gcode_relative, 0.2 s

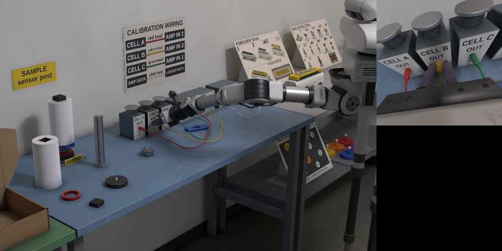R 971 -255 909, 66 -57 -50, -66 -75 0, 24. Base. Camera 767 2127 1759, 3 -94 -34, -100 -3 0

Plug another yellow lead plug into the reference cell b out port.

G4 P0
